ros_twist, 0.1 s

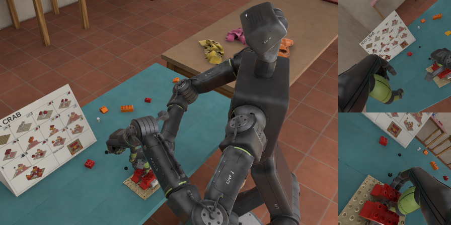R 416 110 46, 1 1 -100, 89 -45 1, 30, tips 14 24 124, 24 69 125, 6 69 124, -10 42 56, -22 41 51. L 401 289 334, 0 0 -100, -90 44 0, 22, tips 15 -21 124, 15 -73 125, 6 -44 74, -10 -40 66, -22 -40 59. Base. Camera 93 977 1164, 18 -74 -65, -96 -27 4

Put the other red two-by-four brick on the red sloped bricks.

right_twist: {linear: {x: 0.006, y: -0.004, z: 0.020}, angular: {x: 0.00, y: 0.00, z: 0.00}}
right_gripper: {position: 0.032}
right_thumb: {thumb_x: 0.000, thumb_y: 0.000, thumb_z: 0.000}
right_index: {index_x: 0.000, index_y: 0.000, index_z: 0.000}
right_middle: {middle_x: 0.000, middle_y: 0.000, middle_z: 0.000}
right_ring: {ring_x: 0.000, ring_y: 0.000, ring_z: 0.000}
right_little: {little_x: 0.000, little_y: 0.000, little_z: 0.000}
left_twist: {linear: {x: 0.000, y: 0.000, z: 0.000}, angular: {x: 0.00, y: 0.00, z: 0.00}}
left_gripper: {position: 0.023}
left_thumb: {thumb_x: 0.000, thumb_y: 0.000, thumb_z: 0.000}
left_index: {index_x: 0.000, index_y: 0.000, index_z: 0.000}
left_middle: {middle_x: 0.000, middle_y: 0.000, middle_z: 0.000}
left_ring: {ring_x: 0.000, ring_y: 0.000, ring_z: 0.000}
left_little: {little_x: 0.000, little_y: 0.000, little_z: 0.000}
cmd_vel: {linear: {x: 0.000, y: 0.000}, angular: {z: 0.00}}
